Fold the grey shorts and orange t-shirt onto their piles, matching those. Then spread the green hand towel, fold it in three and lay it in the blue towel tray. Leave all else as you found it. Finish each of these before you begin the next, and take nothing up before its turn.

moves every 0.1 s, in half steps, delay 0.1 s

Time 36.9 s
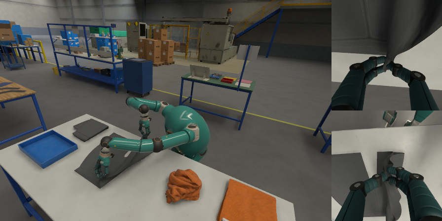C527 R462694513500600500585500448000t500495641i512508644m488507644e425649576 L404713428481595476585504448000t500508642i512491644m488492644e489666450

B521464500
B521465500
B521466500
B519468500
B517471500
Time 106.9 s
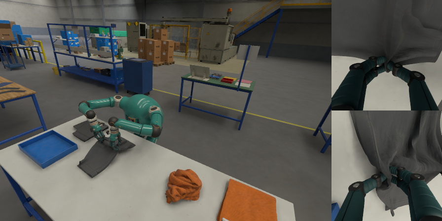C527 R375712513526595485585470456000t500493642i512510645m488511645e318668583 L415709489500600500551500586000t500508643i512491645m488492645e488667491

R497474502 L500484500e498488501
R497474502 L500484500
R498480501 L500486500
R498488501 L500490500
L500494500
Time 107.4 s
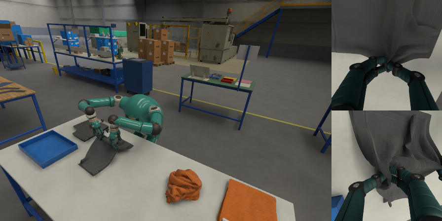C527 R374706514526595485585470456000t500493642i512510645m488511645e318666583 L415705489500600500551500586000t500508643i512491645m488492645e488665491

R500496500
hold
hold
hold
R500492500498500501500 L500492500498500501500
R498484501497500502500 L500484500495500503500
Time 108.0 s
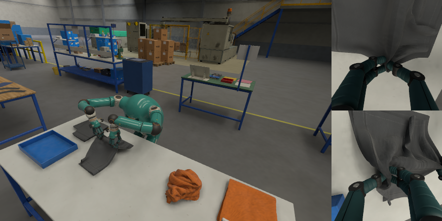C527 R374705514526595485585470456000t500493642i512510645m488511645e318665583 L415704489500600500551500586000t500508643i512491645m488492645e488665491

R499472503493500504500 L501474502493500504500
R501464502491500505500e498476508 L501466502491500505500
R500460500490500506500e500470507 L500460500490500506500e508466507
R497456499490502506500 L499456498488500507500e510458508
R497456499490502506500 L500456500490500506500e511468507
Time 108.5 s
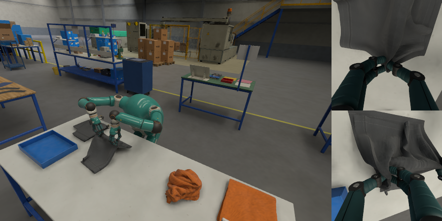C527 R374697513521595478586471458000t500493642i512510645m488511645e318659585 L415696488496600492551509586000t500508643i512491645m488492645e490658492

R499454498488500507500 L500454500490500506500
R499456498489500509500 L499456498488500507500
R497454499490500506500 L498456497488500507500m500519490
R496454498490500506500 L498456497488500507500
R496456498488502507500 L499458498490500506500t500477486
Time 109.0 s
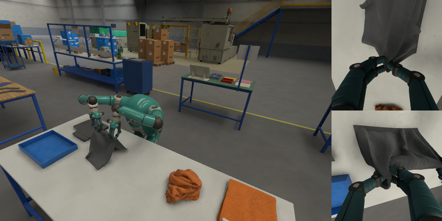C527 R373684513516593468587472460000t500493642i512510645m488510645e319653586 L415684488489598482550521584000t500508643i512491645m488492645e491653494

R498456497488502507500 L499458498490500506500
R498456497490500506500 L500456496488500507500
R497458495490500506500 L497456495488500507500
R497456495488502507500 L497458495488500507500
R494456494486502508500 L496458493486500508500
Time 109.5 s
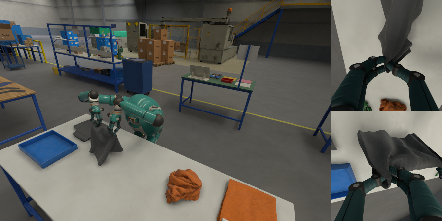C527 R372673511510590458589473463000t500493642i512510645m488510645e320648587 L414672486483594471548533581000t500508642i512491645m488492645e492648495

R493458492486502508500e505476509 L495458491486500508500
R492460491488502507500 L495458491488500507500e502480508
R493458488488500507500 L494458490486500508500
R493458488486500508500 L492458486486500508500
R490460487486502508500 L491460484486500508500
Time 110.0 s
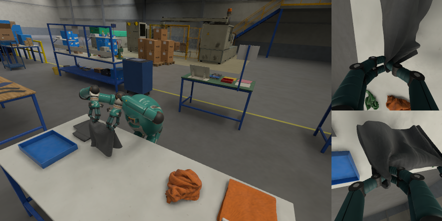C527 R370661508503585447590475465000t500493642i512510645m488510645e321643588 L412661484476588460545547576000t500507642i512490645m488492645e492644497

R489458485485502506500 L491458484486500508500
R491458484487502505500 L491460484486500508500
R491464484488502507500 L491464484488500507500
R491468484490500506500 L492466486490500506500
R491474489491500505500 L493472488491500505500
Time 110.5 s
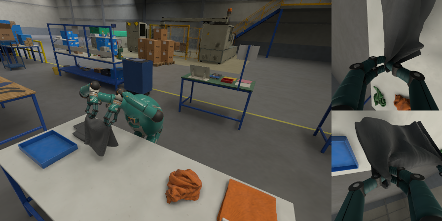C527 R367651504497578437591477466000t500493642i512510645m488510645e323640588 L410650479470581450541558570000t500507642i512490645m488492645e490641498

R494482494493500504500 L495482491493500504500
R498490497
R499496498
hold
hold
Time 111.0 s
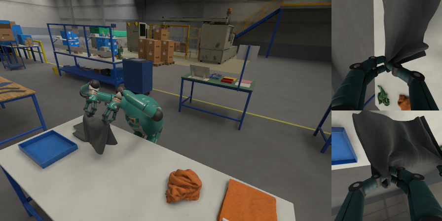C527 R366647502495575434592477467000t500493642i512510645m488510645e323639588 L409647477468579447540562568000t500507642i512490645m488492645e490640498

hold
hold
L500498500
hold
hold
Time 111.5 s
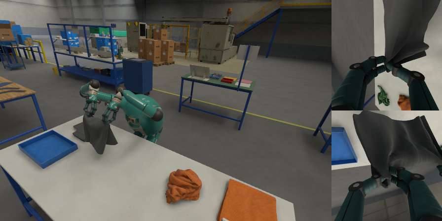C527 R366647502495575434592477467000t500493642i512510645m488510645e323639588 L409647477468579447540562568000t500507642i512490645m488492645e490640498

hold
hold
hold
hold
hold
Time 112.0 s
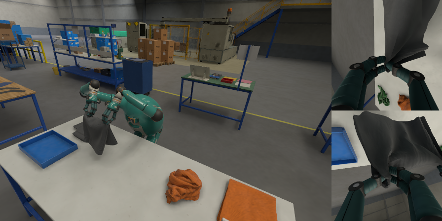C527 R366647502495575434592477467000t500493642i512510645m488510645e323639588 L409647477468579447540562568000t500507642i512490645m488492645e490640498

hold
hold
hold
hold
hold
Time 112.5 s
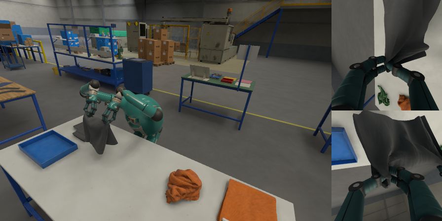C527 R366647502495575434592477467000t500493642i512510645m488510645e323639588 L408647477468579447540562568000t500507642i512490645m488492645e490640498

hold
hold
hold
hold
hold
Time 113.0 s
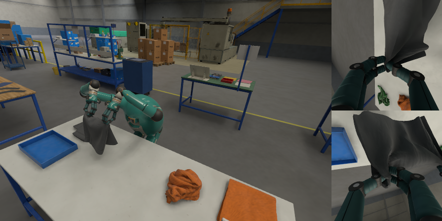C527 R366647502495575434592477467000t500493642i512510645m488510645e323639588 L408647477468579447540562568000t500507642i512490645m488492645e490640498

hold
hold
B499498500
B497494500
B494490500
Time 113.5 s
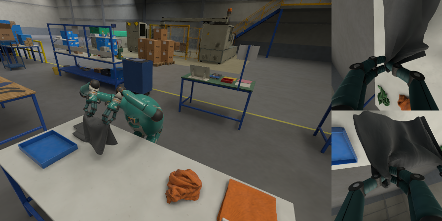C527 R366647503495575434592477467000t500493642i512510645m488510645e323639589 L408647477468579447540562568000t500507642i512490645m488492645e490640499

B492486500
B489482500
B488479499
B486476499
B484473500
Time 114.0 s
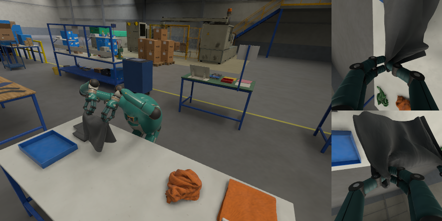C527 R360647512495575434592477467000t500493642i512510645m488510645e317639599 L403647487468579447540562568000t500507642i512490645m488492645e484640509

B483470500
B482468499
B480466499
B479465500
B478463500
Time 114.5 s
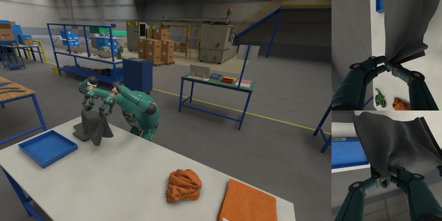C527 R350647529495575434592477467000t500493642i512510645m488510645e307639617 L393647504468579447540562568000t500507642i512490645m488492645e473640527

B478462499
B478461499
B478462499
B478462500
B479463500
